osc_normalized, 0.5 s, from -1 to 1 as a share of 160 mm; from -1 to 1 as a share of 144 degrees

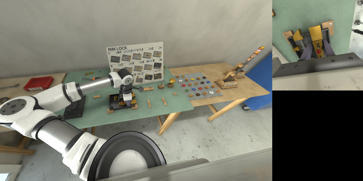R 592 -18 26, 0 0 -100, -100 -1 0, 40. Base. Head -10 50. Camera 246 -13 549, 63 -11 -77, -17 -99 0

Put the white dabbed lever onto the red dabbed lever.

[0.000, 0.003, 0.094, 0.000, 0.000, 0.000, 0.33, 0.000, 0.000, 0.000, 0.000, 0.000]
